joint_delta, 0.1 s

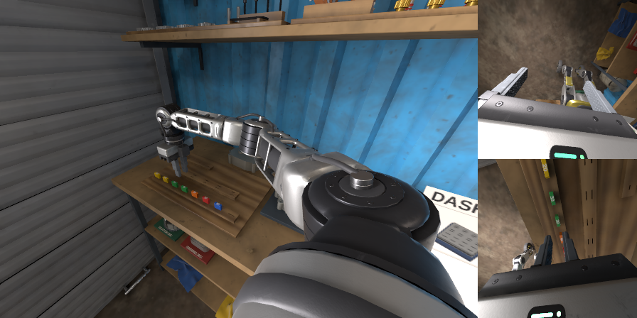R joints 76 49 -70 60 -103 94 9, 543 -409 127, 0 0 -100, 0 -100 0, 21. L joints -9 127 29 112 130 -90 35, 341 301 354, 0 0 -100, 0 -100 0, 110. Torso joints 462. Base. Head -58 32. Camera 89 -76 507, 45 -72 -53, -85 -53 0

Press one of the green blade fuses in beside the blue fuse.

R500503501505501500502500 L503498500503500499501500 B543500500 E501500
